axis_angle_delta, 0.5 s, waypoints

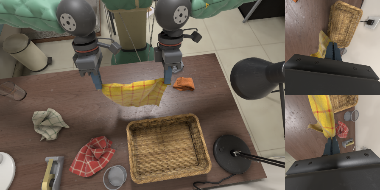R 758 -118 303, 42 0 -91, 91 0 42, 3. L 758 116 303, 42 0 -91, 91 0 42, 3. Base. Camera 997 16 740, -40 2 -92, 9 100 -1

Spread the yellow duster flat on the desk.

right position: 0.0 -1.7 -4.1; rotation: -0.54 0.84 -0.01 0.5; gripper: 0.1
left position: 0.1 0.0 -4.1; rotation: -0.36 -0.93 -0.02 0.1; gripper: 0.5
base: 0.0 0.0 0.0
